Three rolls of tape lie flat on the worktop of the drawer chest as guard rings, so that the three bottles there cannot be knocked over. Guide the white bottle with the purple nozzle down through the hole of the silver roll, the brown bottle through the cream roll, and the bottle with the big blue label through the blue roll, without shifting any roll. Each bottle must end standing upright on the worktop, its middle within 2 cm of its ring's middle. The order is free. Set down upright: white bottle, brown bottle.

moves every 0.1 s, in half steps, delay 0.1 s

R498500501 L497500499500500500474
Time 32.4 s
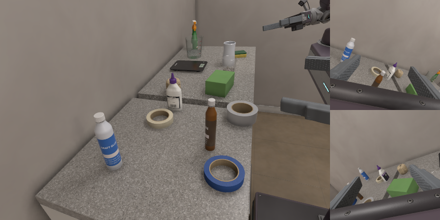C532 R617553498402507480483534592110e670494481 L552541330429509569565472571110e603472295

L494502502497502499500
L489504506491506499500
L482508509483510500500
L474512511477514500500
L465518515471516498500
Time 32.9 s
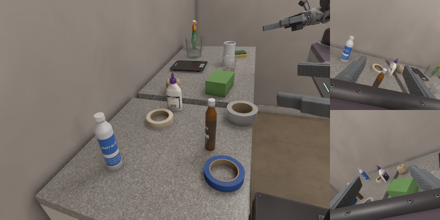C532 R617553498402507480483534592110e670494481 L549542332432516572569478569084e601471297

L457520518467516497500
L446524522464514496500
L436528523462510495500
L424532525462502495500
L415532529463496492500
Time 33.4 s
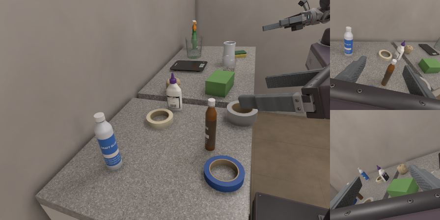C532 R617553498402507480483534592110e670494481 L536548337443541571577496564084e593465311

L408534529464488490500
L403534527466480489500
L403534527471474489500
R499498498 L405532526474470488500
L411530524481466488500
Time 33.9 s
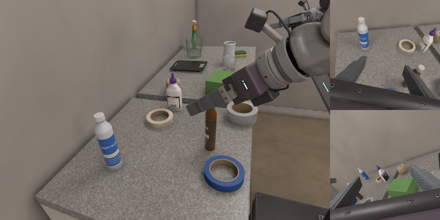C532 R617553498402507480483534592110e670494481 L511557345440564548568509573084e588463326

L415528522485462488500
L420528520488462490500
L424526519490462489500
L426524518492460490500
L426522518495460491500
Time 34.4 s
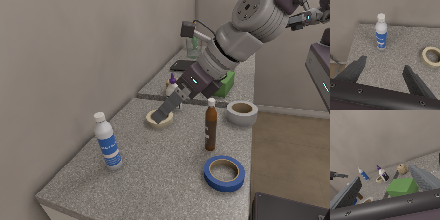C532 R617553498402507480483534592110e670494481 L490565352437575520543513589084e577467336

L428520520500460494500
L428518518502460495500
L426518518505460496500
L424520519507460495500
L423522522510462498500
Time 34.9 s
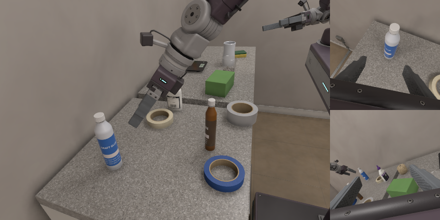C532 R616553498402507480483534592110e670494481 L471571358439579498510510599084e564477347

L422524524511466502500
L433520520510472505500
L450516514510480505500
L470508505
L489502498503496501500
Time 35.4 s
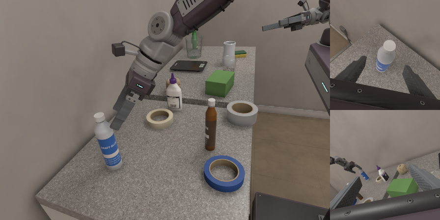C532 R616553498402507480483534592110e670494481 L455576365440579490485500599084e552494354

hold
L501500496
hold
hold
L496506495
L490514495
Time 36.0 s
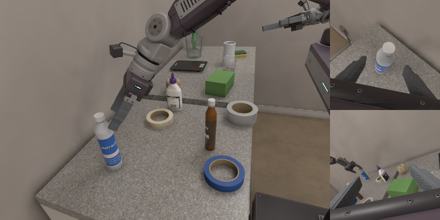C532 R616553498402507480483534592110e670494481 L454576365440579490484500599084e551496354

L478528493
L467544491
L464548490
L468542493501500502500
L475532494
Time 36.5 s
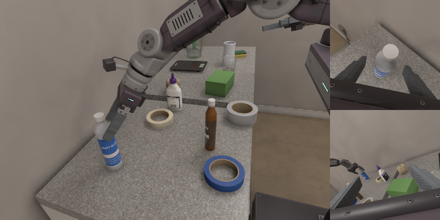C532 R616553498402507480483534592110e670494481 L447585363440579490484500599084e546507354

L481524494501500502478
L485518495
L490514495
L492508496
hold
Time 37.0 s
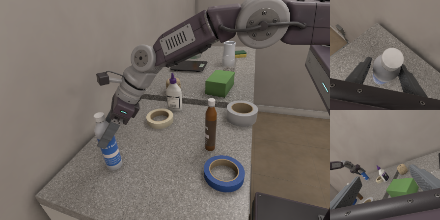C532 R616553498402507480483534592110e670494481 L442592362440579490484500599062e543519354

hold
L501498497500500500460
L501498497500500500460
L501498497500500500490
L501490497500500500490
